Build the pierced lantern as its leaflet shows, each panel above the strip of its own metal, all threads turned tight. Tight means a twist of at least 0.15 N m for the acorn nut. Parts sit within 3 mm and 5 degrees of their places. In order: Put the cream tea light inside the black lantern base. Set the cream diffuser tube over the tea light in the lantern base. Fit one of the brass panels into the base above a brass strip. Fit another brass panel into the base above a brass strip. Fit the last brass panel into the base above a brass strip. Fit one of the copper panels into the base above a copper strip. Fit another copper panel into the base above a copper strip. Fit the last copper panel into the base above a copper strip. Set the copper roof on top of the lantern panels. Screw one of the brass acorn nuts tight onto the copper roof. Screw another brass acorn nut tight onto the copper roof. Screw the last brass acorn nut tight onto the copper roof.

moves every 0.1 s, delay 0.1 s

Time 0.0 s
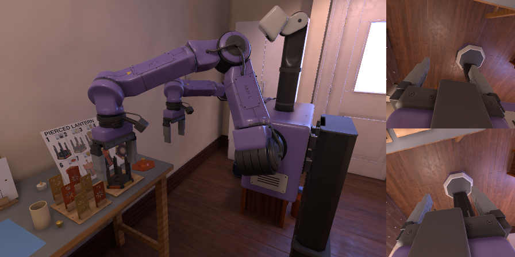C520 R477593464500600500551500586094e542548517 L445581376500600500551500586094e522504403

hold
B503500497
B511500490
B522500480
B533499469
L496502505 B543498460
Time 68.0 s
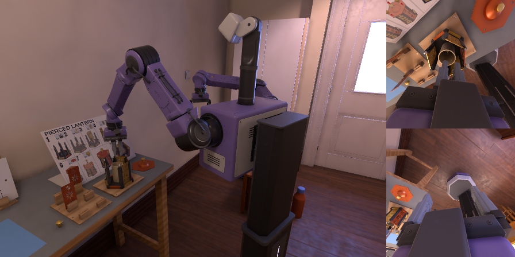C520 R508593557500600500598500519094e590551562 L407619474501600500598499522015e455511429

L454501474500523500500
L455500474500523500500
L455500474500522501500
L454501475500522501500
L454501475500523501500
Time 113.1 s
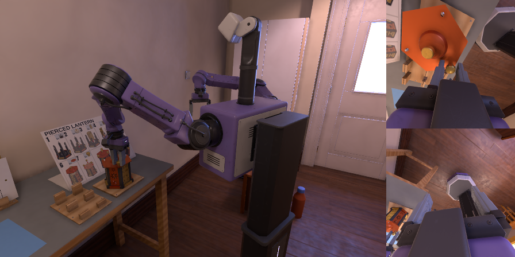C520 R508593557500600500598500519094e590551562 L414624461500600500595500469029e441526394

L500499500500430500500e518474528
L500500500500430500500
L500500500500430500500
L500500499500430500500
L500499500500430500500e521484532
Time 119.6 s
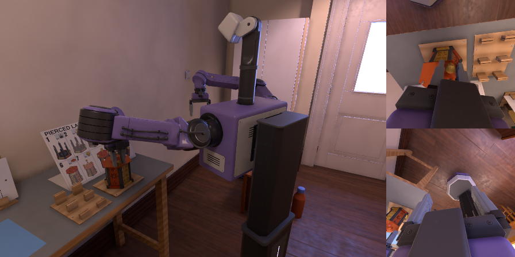C520 R508593557500600500598500519094e590551562 L414624461500600500434500425029e433549382

L500500500500429500500e505478508
L500499500500429500500
L500500500500429500500
L500500500500430500500e508472514
L500500500500430500500
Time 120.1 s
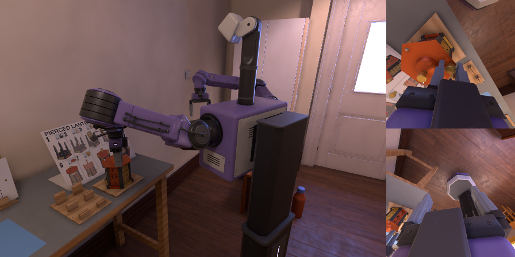C520 R508593557500600500598500519094e590551562 L414624461500600500521500402029e436539385

L500500499500430500500e511471518
L501499499500430500500
L500499500500430500500e514470522
L500499500500430500500
L500500500500430500500e516473527
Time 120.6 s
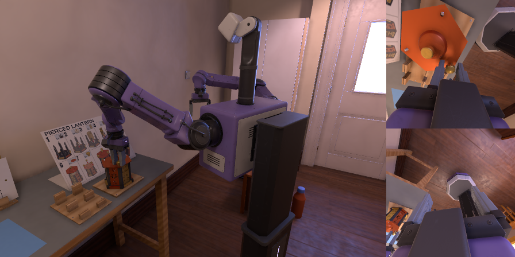C520 R508593557500600500598500519094e590551562 L414624461500600500598500479029e441526394

L500500500500430500500
L500499500500430500500
L500499500500430500500e520478531
L500499500500430500500
L500500500500430500500
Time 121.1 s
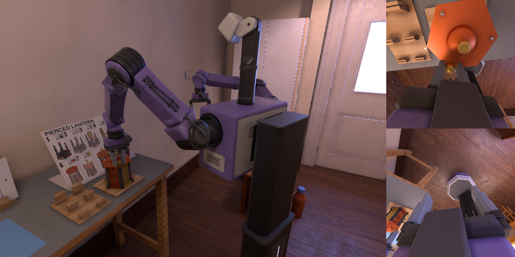C520 R508593557500600500598500519094e590551562 L414624461500600500567500574029e448515407

L500500500500429500500e520485532
L500500500501430500500
L500500500501430500500
L500500500500430500500
L500499500500430500500
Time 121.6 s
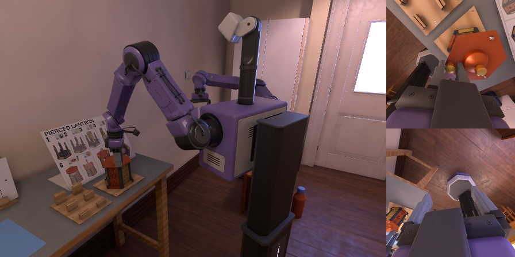C520 R508593557500600500598500519094e590551562 L414624461500600500470500595029e457509421

L500499500500430500500
L500500500500430500500e519499529
L500500500500430500500
L500500500500430500500
L500500500500434500500
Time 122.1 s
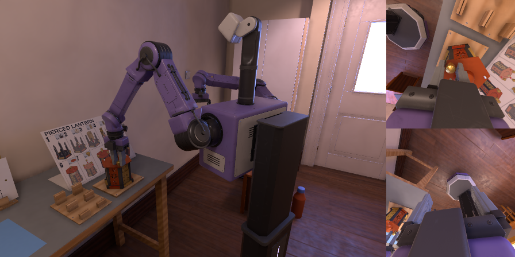C520 R508593557500600500598500519094e590551562 L414624461500600500402500522029e465507435

L500500500500453501500
hold
L500500500500492500500
hold
hold
